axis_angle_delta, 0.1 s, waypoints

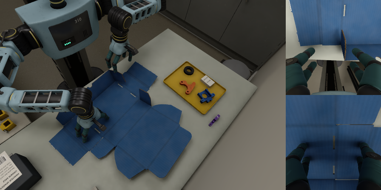R 518 -194 14, 0 0 -100, 15 -99 0, 112, tips 19 -66 130, 19 66 132, -19 66 131, -19 -66 131. L 385 66 109, 1 -8 -100, 14 -99 8, 81, tips 19 49 131, 19 -48 131, -19 -48 131, -19 48 131. Base. Camera 830 -255 739, -34 38 -86, 68 73 6

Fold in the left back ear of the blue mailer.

right position: 0.1 -0.1 -1.2; rotation: 0.13 0.11 -0.99 0.9; gripper: 10.0; thumb: 0.0 0.3 0.2; index: 0.0 -0.6 0.2; middle: 0.0 -0.8 0.3; ring: 0.0 0.4 0.1
left position: -2.4 -4.4 -1.6; rotation: 0.99 0.11 -0.01 3.7; gripper: 8.1; thumb: 0.0 0.0 0.0; index: 0.0 0.0 0.0; middle: 0.0 0.0 0.0; ring: 0.0 0.0 0.0
base: 0.0 0.0 0.0
